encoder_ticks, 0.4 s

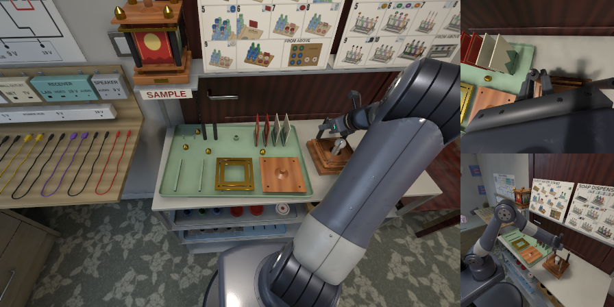R joints 40 42 81 50 48 -93, 569 -257 141, 60 24 -76, 37 -93 0, 17. Torso joints 492. Base. Camera 17 148 691, 62 -3 -78, -6 -100 0
2499,2521,2970,2616,2592,986,17,492,0,0,2048

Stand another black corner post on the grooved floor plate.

2499,2543,2979,2639,2572,952,0,492,0,0,2048
